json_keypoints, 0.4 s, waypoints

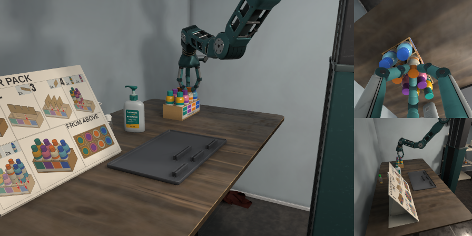R 471 -387 119, -2 -1 -100, -41 91 0, 19, tips 0 -18 152, 16 9 152, -15 9 152. Base. Camera 3 1009 398, 34 -90 -27, -94 -35 1
{"arm": {"points": [472.3, -386.7, 238.6, 478.6, -405.3, 118.6, 462.4, -369.7, 118.6], "thumb": [0.0, -17.6, 152.1], "index": [16.0, 9.2, 152.0], "middle": [-15.1, 8.7, 152.2]}, "base": [0.0, 0.0, 0.000]}

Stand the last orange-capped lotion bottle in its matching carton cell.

{"arm": {"points": [472.2, -386.5, 234.5, 480.4, -409.2, 114.5, 460.7, -366.0, 114.4], "thumb": [0.0, -22.8, 152.5], "index": [20.6, 11.7, 152.5], "middle": [-19.7, 11.7, 152.6]}, "base": [-0.1, 0.0, 0.000]}
